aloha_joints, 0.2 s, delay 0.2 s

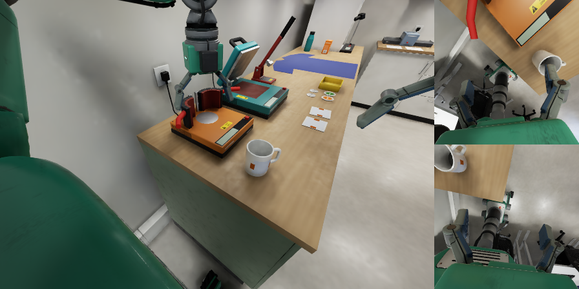R joints 161 4 41 100 -16 -69 44, 400 -70 284, 0 0 -100, 0 -100 0, 116. L joints 152 48 46 118 127 82 -70, 391 300 232, -1 1 -100, 85 -53 -1, 116. Torso joints 288. Camera 110 53 420, 61 45 -66, 60 -80 0
[2.659, 0.833, 0.804, 2.058, 2.216, 1.433, -1.225, 1.00, 2.816, 0.067, 0.710, 1.749, -0.280, -1.197, 0.776, 1.00, 0.288]

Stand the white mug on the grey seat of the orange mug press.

[2.608, 0.697, 0.777, 2.016, 2.251, 1.310, -0.897, 1.00, 2.817, 0.067, 0.710, 1.750, -0.280, -1.196, 0.776, 1.00, 0.288]
